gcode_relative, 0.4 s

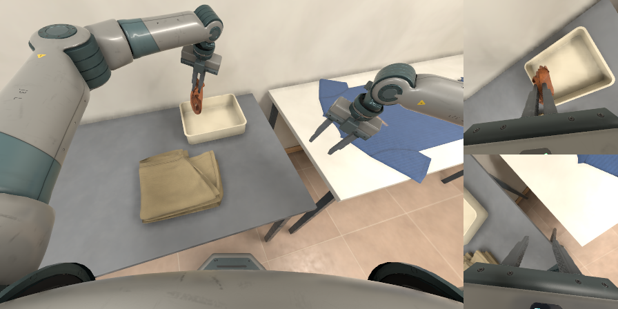R 521 -317 977, 12 17 -98, -57 -79 -21, 64. L 778 140 1021, 19 29 -94, -8 -95 -31, 10. Base. Head 0 54. Camera 130 -4 1472, 58 0 -82, 0 -100 0

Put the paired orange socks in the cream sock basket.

T2 G91 G1 X0.0 Y0.0 Z0.0 A0.0 B0.0 C0.0 S5.2
M100 (base) 7.3 -32.6 -0.4
